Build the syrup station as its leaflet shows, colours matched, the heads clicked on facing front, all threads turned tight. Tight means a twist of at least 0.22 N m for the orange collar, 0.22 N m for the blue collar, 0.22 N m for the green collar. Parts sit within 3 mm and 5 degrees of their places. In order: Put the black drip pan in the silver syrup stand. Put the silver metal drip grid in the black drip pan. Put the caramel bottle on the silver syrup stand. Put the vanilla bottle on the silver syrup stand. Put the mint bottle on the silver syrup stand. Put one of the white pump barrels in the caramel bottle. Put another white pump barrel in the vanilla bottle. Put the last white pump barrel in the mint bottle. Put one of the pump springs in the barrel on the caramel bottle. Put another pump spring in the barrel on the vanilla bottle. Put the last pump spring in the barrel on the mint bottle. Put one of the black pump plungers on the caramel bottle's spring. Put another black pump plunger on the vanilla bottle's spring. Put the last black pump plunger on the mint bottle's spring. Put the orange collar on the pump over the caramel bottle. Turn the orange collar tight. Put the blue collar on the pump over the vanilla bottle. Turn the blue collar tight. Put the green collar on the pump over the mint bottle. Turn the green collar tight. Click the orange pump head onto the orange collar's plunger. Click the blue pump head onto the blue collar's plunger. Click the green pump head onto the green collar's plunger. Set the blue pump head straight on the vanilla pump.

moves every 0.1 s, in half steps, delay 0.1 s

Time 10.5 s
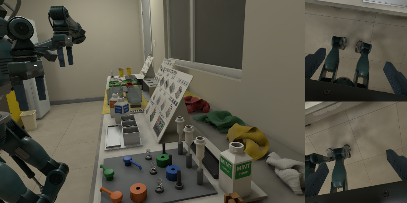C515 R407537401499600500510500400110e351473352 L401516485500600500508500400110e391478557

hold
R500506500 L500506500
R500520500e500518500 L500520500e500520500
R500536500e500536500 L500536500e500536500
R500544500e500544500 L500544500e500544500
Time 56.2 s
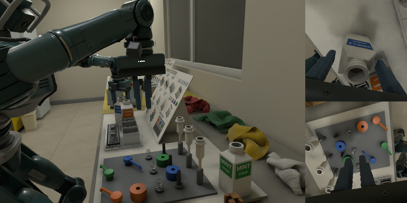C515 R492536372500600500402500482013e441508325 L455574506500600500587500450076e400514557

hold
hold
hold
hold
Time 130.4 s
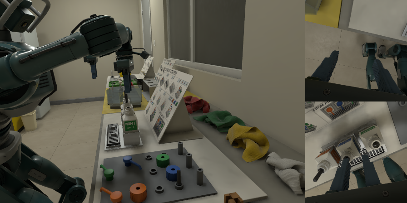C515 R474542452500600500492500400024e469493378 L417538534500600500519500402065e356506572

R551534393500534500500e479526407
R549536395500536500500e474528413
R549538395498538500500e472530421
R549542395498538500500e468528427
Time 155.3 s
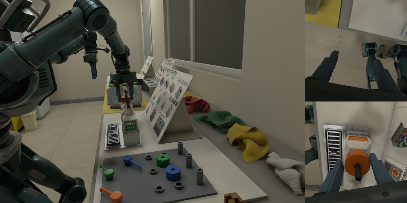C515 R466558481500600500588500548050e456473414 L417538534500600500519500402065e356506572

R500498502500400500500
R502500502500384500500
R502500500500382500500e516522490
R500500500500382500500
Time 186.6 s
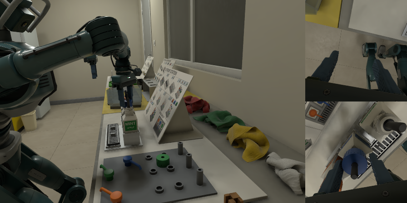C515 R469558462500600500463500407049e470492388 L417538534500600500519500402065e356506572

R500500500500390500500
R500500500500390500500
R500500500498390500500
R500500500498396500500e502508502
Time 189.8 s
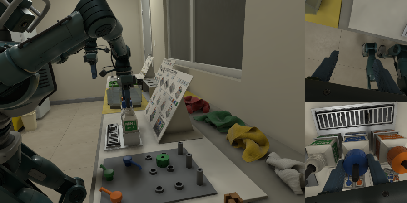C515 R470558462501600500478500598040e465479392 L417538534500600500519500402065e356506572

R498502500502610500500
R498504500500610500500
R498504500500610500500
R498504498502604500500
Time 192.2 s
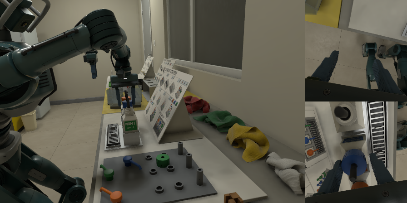C515 R469558462500600500406500465050e468488390 L417538534500600500519500402065e356506572

R500500500498388500500
R498500500498394500500e504512500
R500500500500420500500
R500500500500450500500
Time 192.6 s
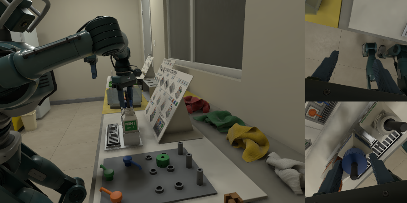C515 R469558462501600500460500408050e470492389 L417538534500600500519500402065e356506572

R500502500500476500500
hold
hold
R500498500500514500485
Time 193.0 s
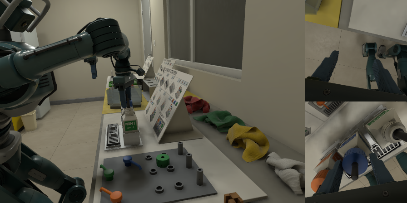C515 R469558462500600500475500403050e470493388 L417538534500600500519500402065e356506572

R500498500500530500500
R500500502500562500500
R500502500500594500500e496486506
R500502500500608500500
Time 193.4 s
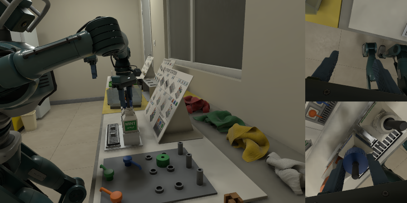C515 R469558462501600500443500418040e470492389 L417538534500600500519500402065e356506572

R500502498502612500494e494482504
R500502498502612500500
R500502498500610500500e492478506
R498504498500610502500
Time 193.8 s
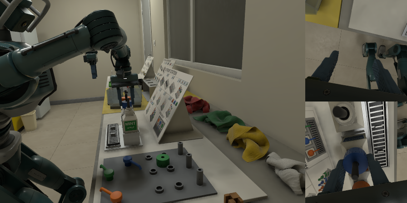C515 R469558462501600500401501487040e469488389 L417538534500600500519500402065e356506572

R498504498500612502500
R498504498500612502500e490476510
R496504498500610502500
R496504498500610502500
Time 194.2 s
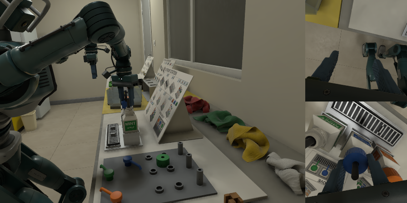C515 R470558462501600501425500566040e467483391 L417538534500600500519500402065e356506572

R496504498500610502500
R494504498500612502500e486474514
R494504498500608502500
R494504500500596502500
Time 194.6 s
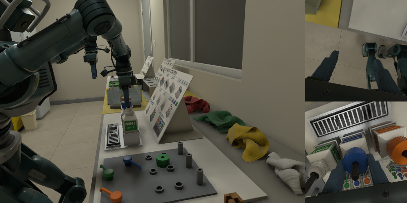C515 R470558462501600501499499600040e464478392 L417538534500600500519500402065e356506572

R494504500498582502500
R494504500498566502500
R496504500500552502500
R496504500500536502500
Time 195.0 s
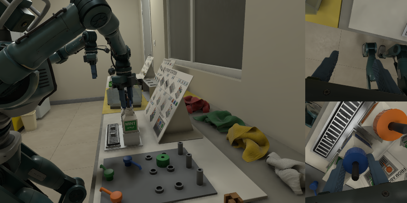C515 R470558462501600500554499584040e461474395 L417538534500600500519500402065e356506572

R496504500500524502500
R496504500500514502500
hold
hold
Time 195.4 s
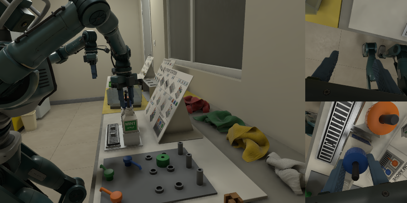C515 R470558462501600500566499575040e460472395 L417538534500600500519500402065e356506572

R500500500500500500500
hold
hold
hold
R500500500500500500512
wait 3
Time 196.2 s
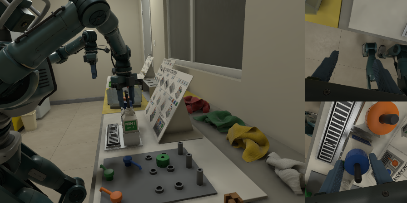C515 R470558462501600500566499575052e460472395 L417538534500600500519500402065e356506572

R500498500
R498476500498500502500
R498446498498500502503
R513428476500480500500
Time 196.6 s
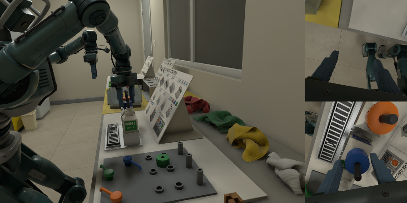C515 R469556462500600500566500575052e460472395 L417538534500600500519500402065e356506572

R530424447500452500500
R546454415498430500500
R559494396498416500500
R561526388498408502500
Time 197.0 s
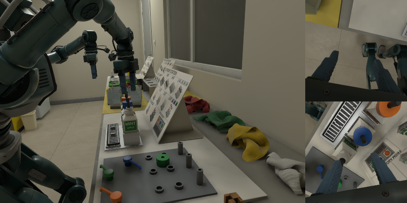C515 R475542451501600500539500592055e459470381 L417538534500600500519500402065e356506572

R559540392498404502500
R555550398498400500500e498554418
R553556401498400500500e492550426
R551564403498400500500
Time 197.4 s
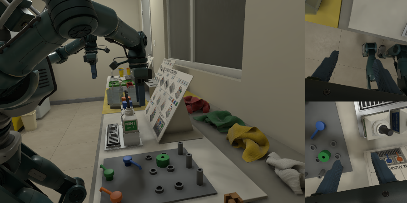C515 R488550427500600500469500595055e460482359 L417538534500600500519500402065e356506572

R551572405498402500500
R547584413498408500500
R542592421498416500500e495566464
R530584445498434500500e499552478
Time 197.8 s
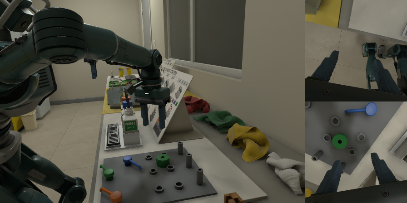C515 R499566407500600500414500550055e458495347 L417538534500600500519500402065e356506572

R515568468498456500500
R506540488500476500500
R502516498
hold
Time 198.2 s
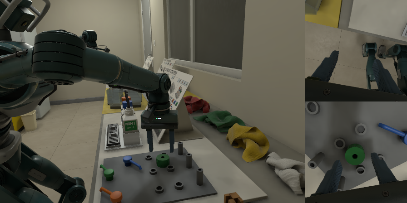C515 R503581398500600500401500516055e459503344 L417538534500600500519500402065e356506572

hold
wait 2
R500498502
hold
hold
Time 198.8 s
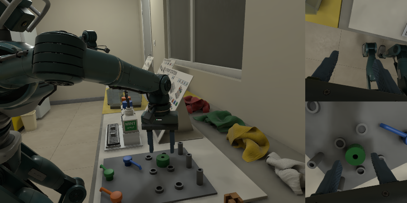C515 R503581398500600500401500516055e459503344 L417538534500600500519500402065e356506572

hold
R500514500
R500530498
R500542498
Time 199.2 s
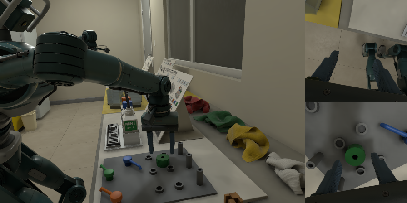C515 R503583399500600500401500516055e459504344 L417538534500600500519500402065e356506572

R500544500500500500480
R500528502
hold
hold
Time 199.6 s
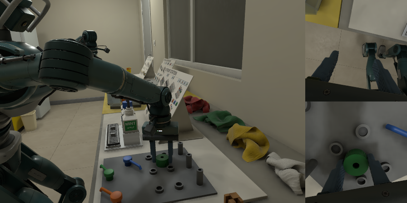C515 R503590398500600500401500516041e460507345 L417538534500600500519500402065e356506572

R500498500
R500488498500500500494
R500472500500494500500
R496440508500466500500
R490412516498436500500
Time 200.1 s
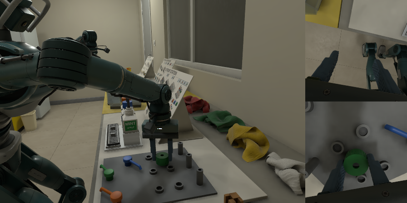C515 R503587398500600500401500514041e460506345 L417538534500600500519500402065e356506572

R483406526498416500500e494464502
R477414535498406502500
R471426543498402502500
R469434547498402502500
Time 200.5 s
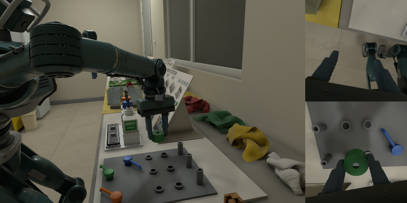C515 R500568404501600500410501456041e458499344 L417538534500600500519500402065e356506572

R467440549498404502500
R467446551500404502500e507474524
R464450553500402502500e509474528
R462452555498402502500e511478530
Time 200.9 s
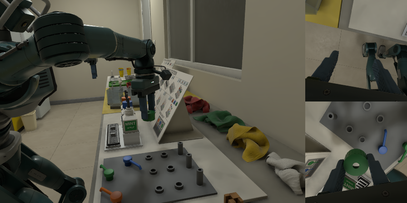C515 R492554415501600500463500407041e459494348 L417538534500600500519500402065e356506572

R458456561498402502500e513478536
R456458565500402502500e515480542
R452460571500404502500e515478550
R450464573500408500500
